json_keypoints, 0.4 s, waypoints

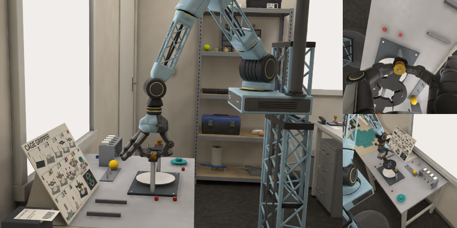R 539 324 155, 0 1 -100, 97 24 0, 22, tips 0 -24 157, 30 122 159, 0 21 159, -30 119 161. Base. Camera 515 1873 574, -3 -99 -15, -100 2 3
{"arm": {"points": [539.3, 323.0, 274.8, 519.0, 319.1, 154.8, 559.8, 329.3, 154.9], "thumb": [0.0, -24.4, 157.3], "index": [30.3, 121.9, 159.5], "middle": [0.0, 20.9, 159.4], "ring": [-30.3, 119.5, 161.5]}, "base": [0.0, 0.0, 0.000]}

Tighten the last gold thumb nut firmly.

{"arm": {"points": [537.2, 324.6, 275.6, 527.2, 333.9, 155.6, 549.5, 317.5, 155.7], "thumb": [0.0, -9.1, 149.1], "index": [30.3, 126.3, 155.1], "middle": [0.0, -3.3, 145.0], "ring": [-30.3, 118.9, 161.9]}}
